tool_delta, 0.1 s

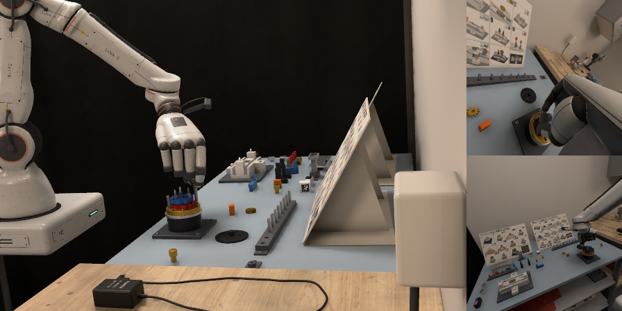R -122 322 1302, 2 99 -11, 33 -11 -94, 0, tips 24 55 155, 26 78 157, 9 64 90, -14 61 80, -31 59 73. Base. Camera 424, -2 19 98, 100 9 0

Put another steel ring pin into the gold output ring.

R499500502t500504498i500496498m500500500r500500500l501500500 B500500500
